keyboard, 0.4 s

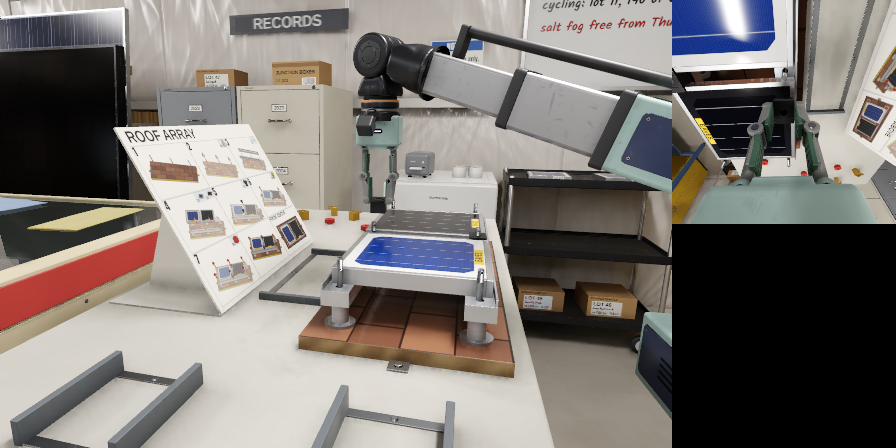R 75 130 808, 0 100 1, -96 0 28, 25. Base. Camera 1157, 0 22 98, 100 0 0

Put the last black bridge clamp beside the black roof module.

> a2 s6 q1 x10
